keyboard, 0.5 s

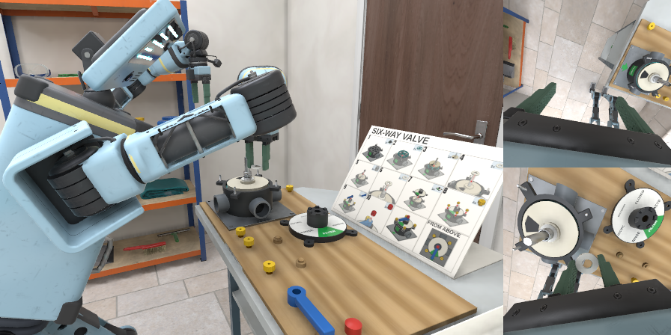R 10 254 908, -1 100 1, 85 1 -53, 39. L -190 96 1249, 0 100 0, 48 0 -88, 110. Base. Camera 442, -1 28 96, 100 3 0

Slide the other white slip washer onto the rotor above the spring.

R> a31 r17 w83 x39
